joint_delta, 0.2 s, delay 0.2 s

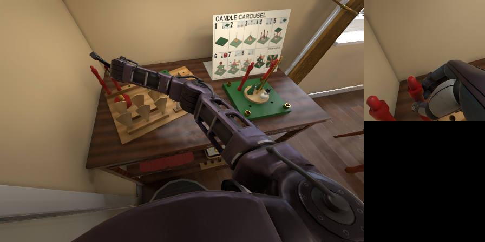R joints 75 -4 -74 61 21 -52 122, 671 194 138, 36 73 -58, 90 -45 0, 10, tips 13 26 105, 20 49 106, 6 50 105, -8 34 54, -18 33 48. Torso joints 535. Base. Camera 120 -16 483, 53 -12 -84, -22 -98 0

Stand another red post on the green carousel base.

R540505467505541495519490t500506498i499496499m500498499r499500498l500500498 B500500500
